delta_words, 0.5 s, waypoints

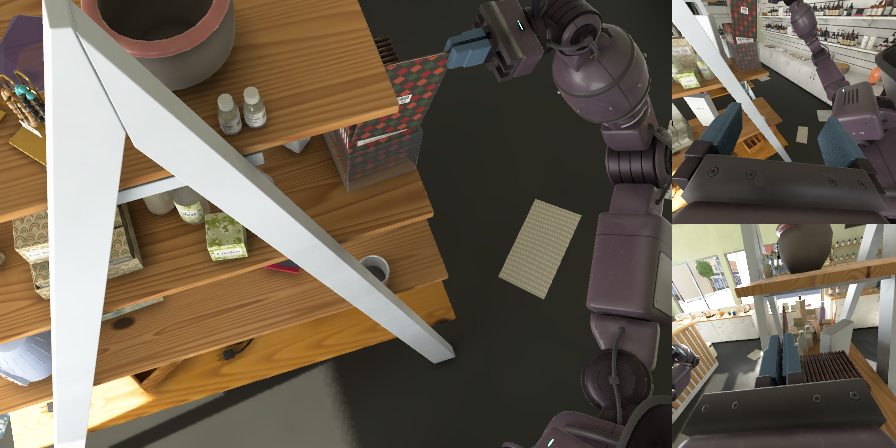R 156 887 615, -93 -11 -34, -34 -3 94, 4. L 97 1079 10, 27 7 96, 94 18 -28, 94. Camera 1613, 0 92 38, 100 0 0

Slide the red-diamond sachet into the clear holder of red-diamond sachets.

R left 2 down 19 away 5 tipleft 1 close 4 L right 0
